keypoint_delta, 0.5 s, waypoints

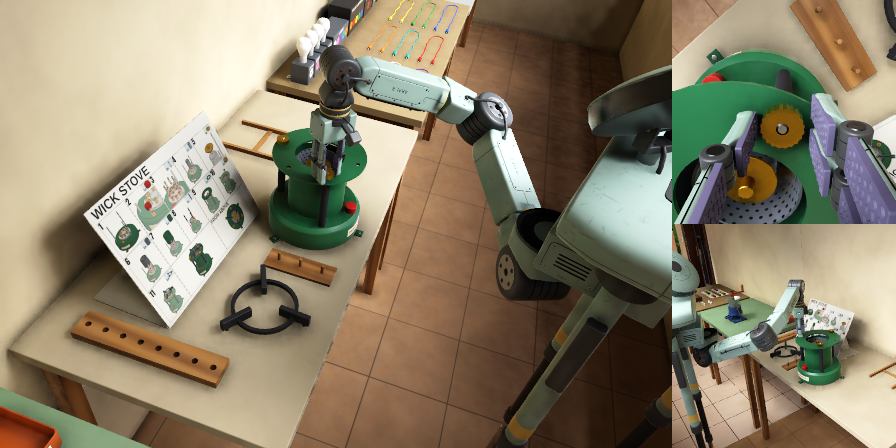R 54 720 970, 0 100 0, -82 0 -57, 37. Base. Camera 959, 7 67 74, 99 -10 0

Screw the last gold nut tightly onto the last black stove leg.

R501500501454500487545500512 B500500500
